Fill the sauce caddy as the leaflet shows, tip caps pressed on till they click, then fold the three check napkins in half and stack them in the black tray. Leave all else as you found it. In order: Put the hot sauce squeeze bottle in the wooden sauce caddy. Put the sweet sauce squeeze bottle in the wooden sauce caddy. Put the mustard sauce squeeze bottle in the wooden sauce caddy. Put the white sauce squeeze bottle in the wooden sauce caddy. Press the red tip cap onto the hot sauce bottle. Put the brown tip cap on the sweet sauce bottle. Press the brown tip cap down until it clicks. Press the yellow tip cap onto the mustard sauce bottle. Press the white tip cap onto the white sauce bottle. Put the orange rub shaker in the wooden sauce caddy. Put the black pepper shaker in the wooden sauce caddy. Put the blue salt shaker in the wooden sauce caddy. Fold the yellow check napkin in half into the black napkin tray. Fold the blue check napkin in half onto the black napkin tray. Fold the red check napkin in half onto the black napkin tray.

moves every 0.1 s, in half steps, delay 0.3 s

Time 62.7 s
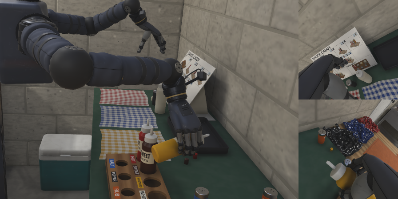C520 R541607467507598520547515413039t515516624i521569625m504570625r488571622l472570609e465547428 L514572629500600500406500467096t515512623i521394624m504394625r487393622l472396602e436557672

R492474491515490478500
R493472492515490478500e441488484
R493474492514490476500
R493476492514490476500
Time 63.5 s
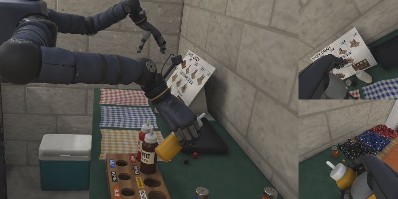C520 R540596464535583543565512425039t514516624i521569625m504570625r488571622l472571609e440544420 L514573629500600500406500467096t515512623i521394624m504394625r487393622l472396602e436556672

R485498496518486481500
R484502498519484482500
R482506496518486484500
R482508496518486484500l501497500
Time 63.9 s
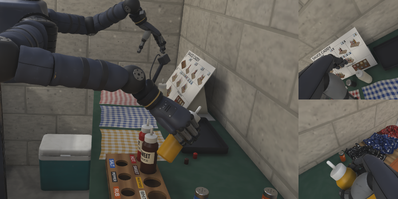C520 R538594463542571556573510432039t515516624i521569625m504570625r487571622l471570609e429543418 L514572629500600500406500467096t515512623i521394624m504394625r487393622l472396602e436556672

R484508498519484482500
R484508498519484482500
R484508498518486484500
R484508498518486484500
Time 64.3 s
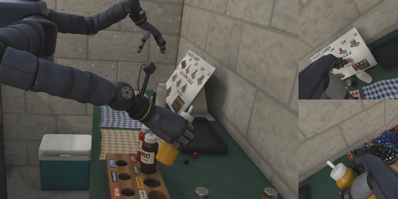C520 R535595463544557570581509442039t515516624i521569625m504570625r487571622l471570609e422543418 L514572629500600500406500467096t515512623i521394624m504394625r487393622l472396602e436556673

R484508498519484482500
R484508500519484482500
R484508500518486484500
R486508499518486484500
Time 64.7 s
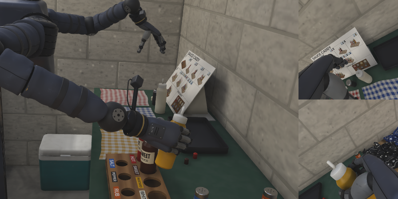C520 R531596463542541581588505452039t515516624i521569625m504570625r487571622l471570609e421541418 L514572629500600500406500467096t515512623i521394624m504394625r487393622l472396602e436556673

R484510500519484482500
R483514505518484484500
R484520508516488487500
R480524512509492492500
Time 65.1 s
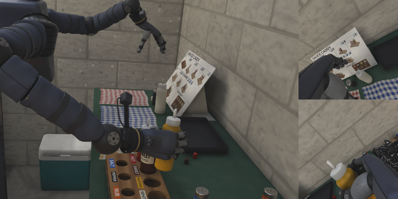C520 R528598463536524590593499463039t515516624i521569625m504570625r487571622l471570609e424542418 L514572629500600500406500467096t515512623i521394624m504394625r487393622l472396602e436556673

R479528517e526502503
R481528518e529496505
R484528518e532494505 Le499498502
R486524517500500500500e528498504
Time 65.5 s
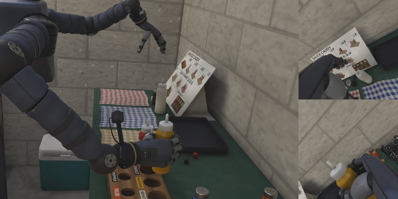C520 R524602465531512594595494470039t515516624i521569625m504570625r487571622l471570609e431545418 L514573629500600500406500467096t515512623i521394624m504394625r487393622l472396602e436556673

R489520514e520502503
R491512508e515502504
R492510507e515502504
hold
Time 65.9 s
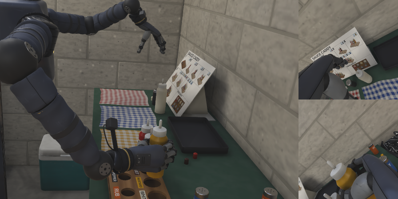C520 R521608468531512594595494470039t515516624i521569625m504570625r487571622l471570609e437544419 L514573629500600500406500467096t515512623i521394624m504394625r487393622l472396602e436556673

R499500502
hold
hold
R500504500
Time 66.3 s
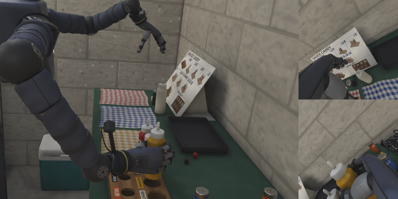C520 R520610469531512594595494470039t515516624i521569625m504570625r487571622l471570609e440544419 L514572629500600500406500467096t515512623i521394624m504394625r487393622l472396602e436556673

R500508500
R499512502t502529493i500487497r500495499l501497499
R499514502e522504505
R497518500e525504504
R498518499e523506506
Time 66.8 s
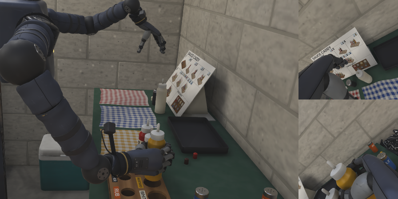C520 R520612469531512594595494470039t515516624i521569625m504570625r487571622l471570609e441544420 L514572629500600500406500467096t515512623i521394624m504394625r487393622l472396602e436556673

R500516500e519508505
R500514503e519510505
R499516502e519510505
R497518500t499528493i499486496r501495499l501499500
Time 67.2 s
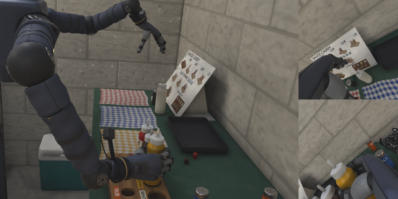C520 R520616469530512594595494470038t516516624i521570625m504570625r487570622l472569609e445545421 L514572629500600500406500467096t515512623i521394624m504394625r487393622l472396602e436556673

R499516502
R499516502
R498514499
R499512502
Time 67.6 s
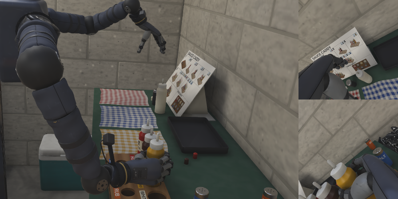C520 R520619469530512594595494470038t516516624i520569625m504570625r487570622l472569609e450547422 L514573629500600500406500467096t515512623i521394624m504394625r487393622l472396602e436556673

R499508502
R500504500
R500502500
hold
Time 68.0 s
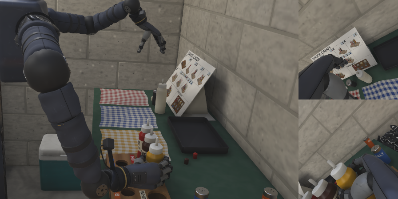C520 R520623469530512594595494470038t516516624i520569625m504570625r487570622l472569609e453549423 L514572629500600500406500467096t515512623i521394624m504394625r487393622l472396602e436556673

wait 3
Rt499522496i500490498m500493498r500496499
Rt499507499i500497499m500497499r500499500l501500500
R500498500t500499500i500501500m500501500r500501500l500501500
Rt500498500i500502500m500502500r500502500l500502500
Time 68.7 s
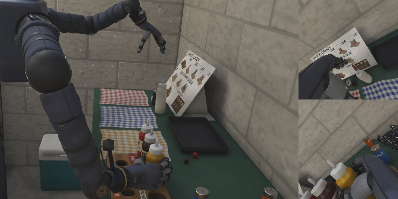C520 R520623470531512594595494470038t516516624i520569625m504570625r487570622l472569609e454549424 L514572630500600500406500467096t515512623i521394624m504394625r487393622l472396602e436556673

Rt500498500i500503500m500503500r500503500l500504500
Rt500497500i500504500m500504500r500504500l500505500
Rt500490500i500513500m500513500r500513500l500517500
Rt500485500i500517500m500517500r500517500l501517500
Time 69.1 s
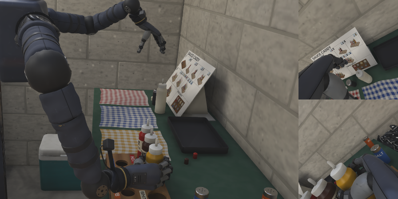C520 R520623469531512594595494470044t516513624i520572625m504572625r487572622l472571609e454549423 L514572629500600500406500467096t515512623i521394624m504394625r487393622l472396602e436556673

Rt500491500
Rt500499500
Rl500502499
Rt500503500i501500500
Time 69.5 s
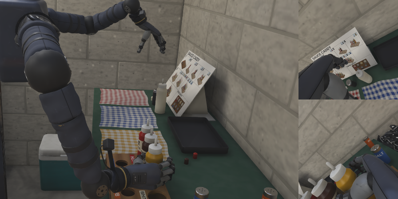C520 R520623469531512594595494470071t516501624i520587625m504587625r487587622l472589609e453549423 L514572629500600500406500467096t515512623i521394624m504394625r487393622l472396602e436556673

Rl500502499
hold
hold
R496498492t499499500i500501500m500501500r501501499l499505498 L492500507500498500500
R492494481 L482502514500496500500
